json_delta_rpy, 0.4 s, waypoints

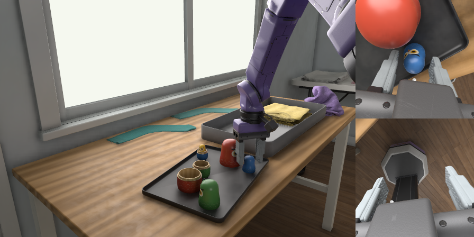R 389 -172 291, 0 0 -100, 0 -100 0, 94. L 488 166 43, 0 0 -100, -17 -98 0, 51. Base. Camera -165 623 418, 90 -32 -30, -34 -94 -2

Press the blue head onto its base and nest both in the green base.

{"right": {"position": {"x": -0.4, "y": 0.0, "z": 0.1}}, "left": {"position": {"x": 0.2, "y": 0.0, "z": -2.5}, "rotation": {"roll": 0.0, "pitch": -0.1, "yaw": 0.0}, "grip": 0.11}}
